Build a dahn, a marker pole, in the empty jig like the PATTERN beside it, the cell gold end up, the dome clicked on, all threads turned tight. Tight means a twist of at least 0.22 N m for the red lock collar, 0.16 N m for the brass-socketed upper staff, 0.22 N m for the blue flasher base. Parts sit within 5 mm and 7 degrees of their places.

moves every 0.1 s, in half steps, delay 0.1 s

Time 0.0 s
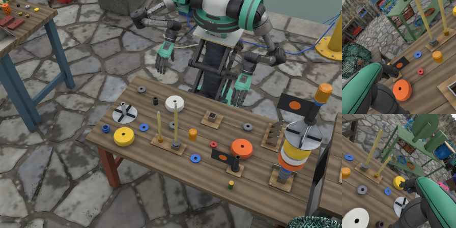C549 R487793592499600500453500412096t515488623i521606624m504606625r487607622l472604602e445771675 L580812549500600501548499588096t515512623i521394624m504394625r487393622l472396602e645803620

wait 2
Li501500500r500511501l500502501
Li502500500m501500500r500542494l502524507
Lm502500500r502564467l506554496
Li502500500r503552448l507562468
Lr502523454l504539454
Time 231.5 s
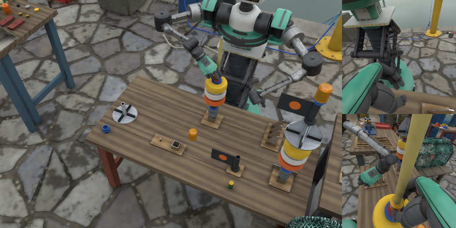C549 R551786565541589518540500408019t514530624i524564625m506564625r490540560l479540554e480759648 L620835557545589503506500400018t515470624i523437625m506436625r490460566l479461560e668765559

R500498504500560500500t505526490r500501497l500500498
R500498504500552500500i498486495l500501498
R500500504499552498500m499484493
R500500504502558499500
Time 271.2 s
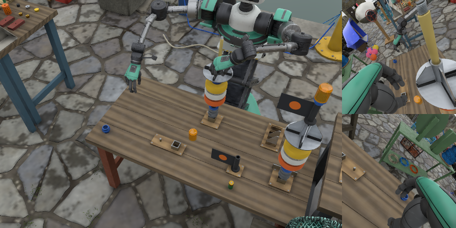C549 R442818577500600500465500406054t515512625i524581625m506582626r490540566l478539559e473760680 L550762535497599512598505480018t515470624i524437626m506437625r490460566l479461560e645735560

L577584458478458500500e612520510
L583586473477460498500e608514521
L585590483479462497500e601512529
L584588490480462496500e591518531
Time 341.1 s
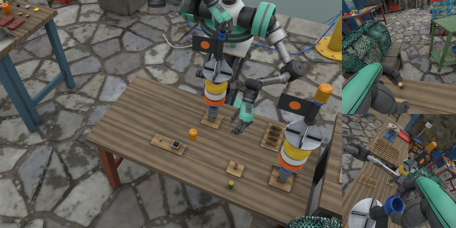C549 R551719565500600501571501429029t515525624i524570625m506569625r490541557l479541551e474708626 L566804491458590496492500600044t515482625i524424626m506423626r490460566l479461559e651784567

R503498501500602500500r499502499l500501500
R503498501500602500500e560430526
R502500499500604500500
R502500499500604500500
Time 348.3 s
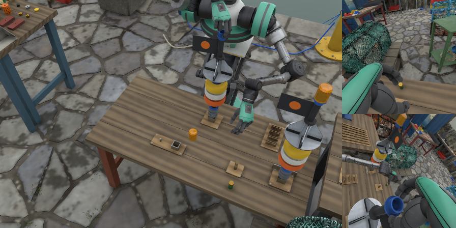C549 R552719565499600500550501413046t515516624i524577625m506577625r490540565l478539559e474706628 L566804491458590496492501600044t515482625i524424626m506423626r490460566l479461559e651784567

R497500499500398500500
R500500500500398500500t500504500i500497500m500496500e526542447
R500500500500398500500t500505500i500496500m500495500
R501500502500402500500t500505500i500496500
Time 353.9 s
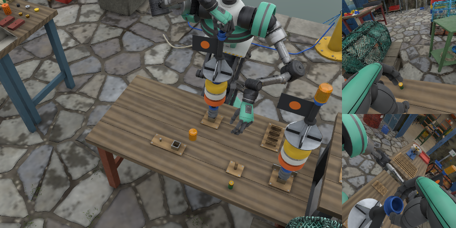C549 R552719565500600500597500478032t516523625i524571625m507569626r490540566l479539560e478717616 L566804490458590496492500600044t515482625i524424626m506423626r490460566l479461559e651784567

Rt500508498i500498499m500497498r500500498l500500499
Rt500515496i499495499m500494497r500500497l501500497
Rt501517496i499492499m500492498
R500498500r500500497l501501497
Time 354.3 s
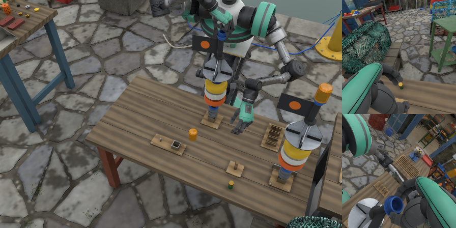C549 R551720565500600500598500478031t516524624i524571625m506569625r490540564l479539558e478717616 L566804491458590496492500600044t515482625i524424626m506423626r490460566l479461559e651784567

Rm500491497r500500497l501500497
Rt500511498i499494499m500493498
Rt500510498i499495499r500500497l500500498
Rm500494498l500500498
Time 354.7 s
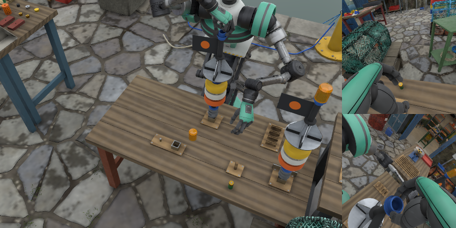C549 R551719565500600500598500478030t516525624i524570625m506569625r490540561l479539555e478717616 L566804491458590496492500600044t515482625i524424626m506423626r490460566l479461559e651784567

Rr500501497
Rl500501498
hold
hold
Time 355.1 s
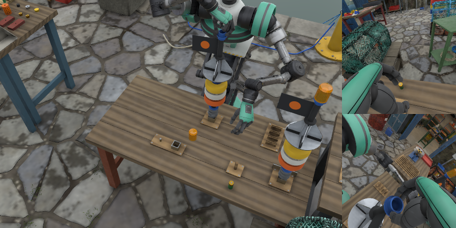C549 R551719565500600500598500478030t515525624i523570625m506569625r490541558l479540552e478717616 L566804491458590496492500600044t515482625i524424626m506423626r490460566l479461559e651784567

Rr500501499l500501499
R501500502500508500500t500514496i499493498m500493497
R501500502500532500500t501518495i499491498m500491497l500501499e481486525
R499498503500558500500t501519495r499501499
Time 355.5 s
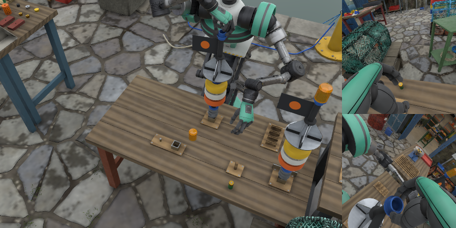C549 R552720565500600500597500476030t515525624i523570625m506569625r490541557l478541551e478717617 L566804491458590496492500600044t515482625i524424626m506423626r490460566l479461559e651784567

R499498503500576500500t503520495i499491498m500489497
R501498502500584500500t503522494i499490498m499488496r499501499e485454547
R500498500500588500500t504524493i499488497m499486495
R500500500500586500500t504525492i498488497
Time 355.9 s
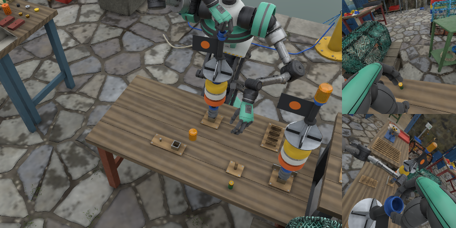C549 R552720565500600500572500431029t514525624i524570625m506569625r490542556l478541551e474710625 L566804491458590496492500600044t515482625i524424626m506423626r490460566l479461559e651784567

R501500502500578500500t504524493r500501500
R501498502500566500500t504527491i498487496e529450524
R500498500500556500500t504522493i498489497m500488496
R500500500501550502500t504519495i499491498m500490497
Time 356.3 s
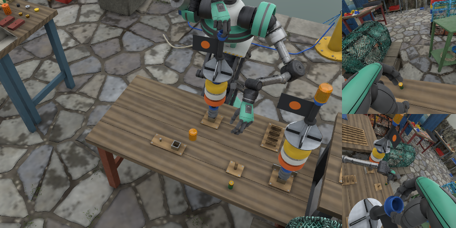C549 R552720565501600500518500402028t514525624i524569625m506568625r490543556l478541551e479697633 L566804491458590496492500600044t515482625i524424626m506423626r490460566l479461559e651784567

R500500500501552502500t504520494m500489496
R502500499500558500500t505523493i498489497m500488495
R503500501500560500500t505526492i498488497m500486495e552464506
R501500502501558502500t506527491i498487497
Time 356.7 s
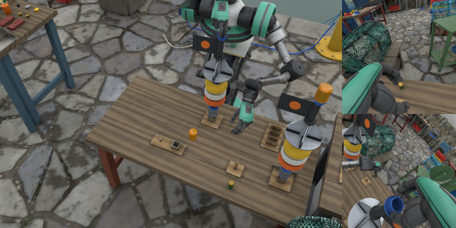C549 R552720565501600500477500403029t513525624i524569625m506568625r490543556l478541551e488690634 L566804491458590496492500600044t515482625i524424626m506423626r490460566l479461559e651784567

R500500500501554502500m499485495
R500500500500542500500t509527491
R498500501500524500500m499485494
R498500501t512528491
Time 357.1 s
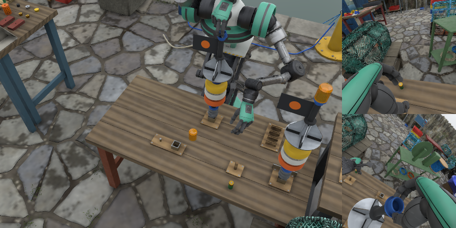C549 R552719565500600500448500415028t510526624i525568625m506569626r490543556l478541551e495687633 L566804491458590496492500600044t515482625i524424626m506423626r490460566l479461559e651784567

hold
Rt514528490i497488496
hold
Rt510519495i498492498m499490497
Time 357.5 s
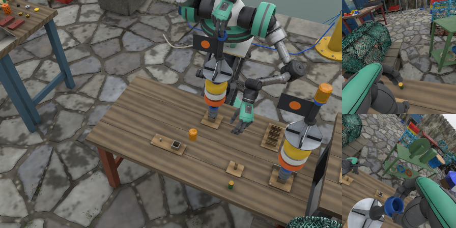C549 R552719565500600500445500417028t510525624i525568625m507568625r490543556l478541551e496686633 L566804491458590496492501600044t515482625i524424626m506423626r490460566l479461559e651784567

R498498501t502504500i500498500m500497500
Rt499499500i500501500m500501500
R500498500t499499500i500501500m500501500
Rt500499500i500502500m500502500
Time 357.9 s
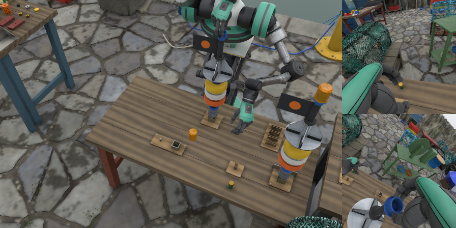C549 R552719565500600500445500417031t510524624i525569625m507569626r490543556l478541551e496686633 L566804491458590496492500600044t515482625i524424626m506423626r490460566l479461559e651784567

Rt500498500i500502500m500503500
Rt502493500i500506500m500506500r500499502l500499501
Rt503492500i499507500m500507499r500500504l501498505
Rt504494500m499505499r500499504l500499504
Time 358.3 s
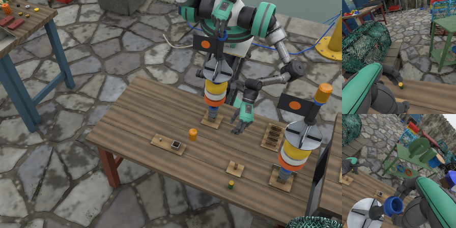C549 R552719565500600500444500417037t510521624i525572625m507573626r490543556l478541551e496686633 L566804491458590496492500600044t515482625i524424626m506423626r490460566l479461559e651784567

Rt503498500r500497504l500499503
Rt502501500i499500500m499500500r500498504l500499504
R500500500500502500500r500499504l501499504
R500500500500498500500t501501500i500499500r500500504l501500504
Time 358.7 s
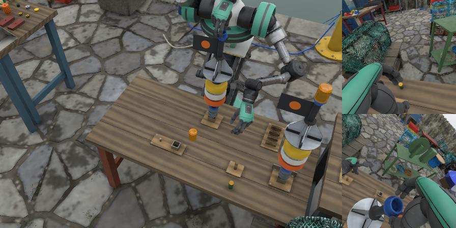C549 R552719565500600500444500417047t514516624i524578625m506578625r490540562l478539556e496686633 L566804491458590496492500600044t515482625i524424626m506423626r490460566l479461559e651784567

R501498502500482500500r500500502l501500502
R501498502500466500500r500500502
R498500501500458500500r500500501e461514508
R498500501499454498500
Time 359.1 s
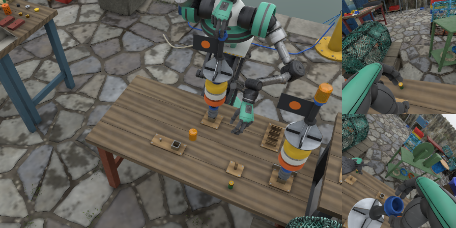C549 R552719565500600501459500409046t515516624i524577625m506577625r490540566l479539560e491688634 L566804491458590496492500600044t515482625i524424626m506423626r490460566l479461559e651784567

R498500501499452498500
R500500500500454500500t500504500i500496500m500497500
R500500500500458500500t500505500i500495500m500495500
R500500500500466500500
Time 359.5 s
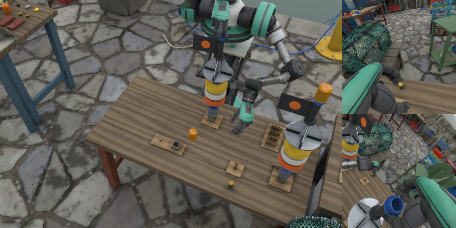C549 R552719565500600500489500401044t515517624i524576625m506577625r490540566l479539560e484692633 L566804491458590496492501600044t515482625i524424626m506423626r490460566l479461559e651784567

R500500500t500504500i500495500m500495500
R501498502499496498500t500504500i500496500m500496500
Ri500496500m500496500
R500500500500500500500t500499500i500501500m500496500
